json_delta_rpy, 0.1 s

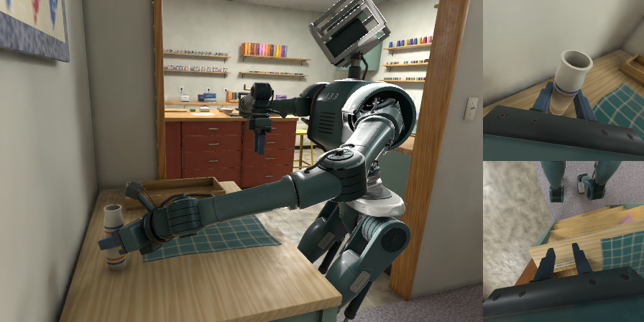R 308 -103 1005, -1 0 -100, -16 99 0, 33. L 695 359 907, 76 -47 -45, -53 -85 -1, 40. Base. Camera 503 987 1245, -12 -96 -25, -99 11 4

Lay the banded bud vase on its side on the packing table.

{"left": {"position": {"x": -0.5, "y": -0.7, "z": 16.6}, "rotation": {"roll": 3.1, "pitch": 2.1, "yaw": -1.4}, "grip": 0.00}}
